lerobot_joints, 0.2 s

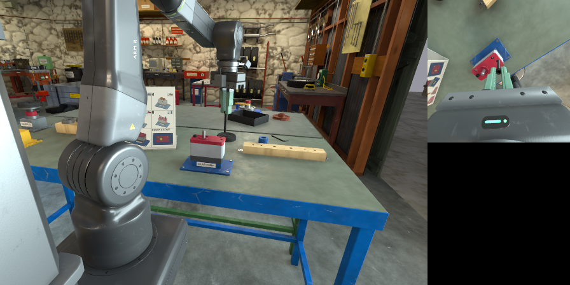R joints 17 18 89 0 73 -163, 440 -183 216, 0 0 -100, -55 -84 0, 11. Torso joints 449. Base. Camera -264 -262 367, 92 15 -36, 17 -98 2
{"j1.pos": 16.7, "j2.pos": 18.2, "j3.pos": 89.0, "j4.pos": 0.0, "j5.pos": 72.6, "j6.pos": -163.5, "grip.pos": 10, "t1.pos": 449.1, "forward.pos": 0.0, "left.pos": 0.0, "turn_left.pos": 0.0}

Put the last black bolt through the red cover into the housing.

{"j1.pos": 15.6, "j2.pos": 18.0, "j3.pos": 92.0, "j4.pos": 0.0, "j5.pos": 69.9, "j6.pos": -167.3, "grip.pos": 0, "t1.pos": 449.1, "forward.pos": 0.1, "left.pos": -0.1, "turn_left.pos": 0.0}
